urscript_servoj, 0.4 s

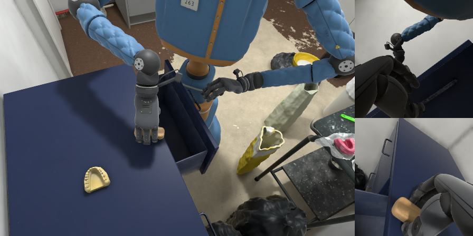R joints 71 19 -84 91 -141 67 -122, 545 -6 1016, 0 0 -100, 94 33 0, 34, tips 17 21 124, 26 72 125, 6 71 125, -15 71 121. L joints 28 57 -105 115 -106 -55 135, 269 111 938, 58 -58 -57, -41 41 -82, 29, tips 16 -24 123, 26 -70 125, 6 -69 125, -15 -69 121. Torso joints 492. Camera 840 150 1632, -52 -14 -85, -36 93 7
servoj([1.2305, 0.3355, -1.4672, 1.5816, -2.4539, 1.1648, -2.1342]) # right
rq_move(164) # right
set_thumb([0.017, 0.021, 0.124]) # right
set_index([0.026, 0.072, 0.125]) # right
set_middle([0.006, 0.071, 0.125]) # right
set_ring([-0.015, 0.071, 0.121]) # right
servoj([0.4891, 0.9998, -1.8346, 2.0033, -1.8452, -0.9575, 2.3643]) # left
rq_move(178) # left
set_thumb([0.016, -0.024, 0.123]) # left
set_index([0.026, -0.070, 0.125]) # left
set_middle([0.006, -0.069, 0.125]) # left
set_ring([-0.015, -0.069, 0.121]) # left
set_torso([0.492])

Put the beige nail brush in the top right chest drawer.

rq_move(209) # right
set_thumb([0.018, 0.035, 0.121]) # right
set_index([0.025, 0.065, 0.123]) # right
set_middle([0.006, 0.067, 0.124]) # right
set_ring([-0.015, 0.066, 0.121]) # right
servoj([0.5187, 1.0690, -1.8381, 2.0142, -1.8862, -0.9559, 2.4435]) # left
rq_move(149) # left
set_thumb([0.017, -0.018, 0.124]) # left
set_index([0.026, -0.075, 0.124]) # left
set_middle([0.006, -0.076, 0.125]) # left
set_ring([-0.015, -0.075, 0.121]) # left
